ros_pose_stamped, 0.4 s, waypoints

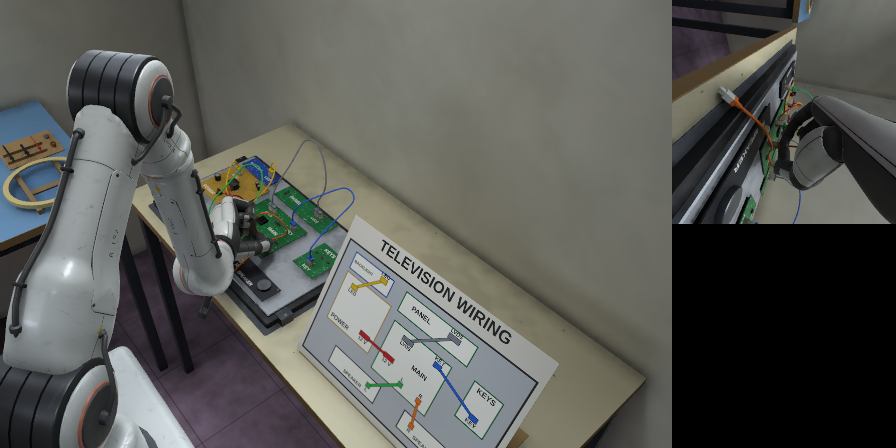R 565 390 65, 87 4 -49, -2 100 4, 0, tips 25 58 154, 29 73 156, 9 64 89, -14 61 79, -31 59 72. Base. Camera 87 -460 967, 46 58 -67, 78 -62 0
pose: {position: {x: 0.5655, y: 0.3900, z: 0.0647}, orientation: {x: 0.001, y: 0.864, z: 0.021, w: 0.503}}
gripper: {position: 0.0000}
thumb: {thumb_x: 0.0255, thumb_y: 0.0585, thumb_z: 0.1537}
index: {index_x: 0.0292, index_y: 0.0734, index_z: 0.1558}
middle: {middle_x: 0.0094, middle_y: 0.0638, middle_z: 0.0888}
ring: {ring_x: -0.0142, ring_y: 0.0610, ring_z: 0.0792}
little: {little_x: -0.0312, little_y: 0.0593, little_z: 0.0719}
base: {forward: 0.0000, left: 0.0000, turn_left: 0.000}

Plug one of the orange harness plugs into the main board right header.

pose: {position: {x: 0.5650, y: 0.3874, z: 0.0602}, orientation: {x: 0.001, y: 0.865, z: 0.020, w: 0.502}}
thumb: {thumb_x: 0.0274, thumb_y: 0.0785, thumb_z: 0.1426}
index: {index_x: 0.0309, index_y: 0.0544, index_z: 0.1437}
middle: {middle_x: 0.0094, middle_y: 0.0633, middle_z: 0.0895}
ring: {ring_x: -0.0146, ring_y: 0.0611, ring_z: 0.0791}
little: {little_x: -0.0305, little_y: 0.0589, little_z: 0.0723}
base: {forward: 0.0005, left: 0.0002, turn_left: 0.000}
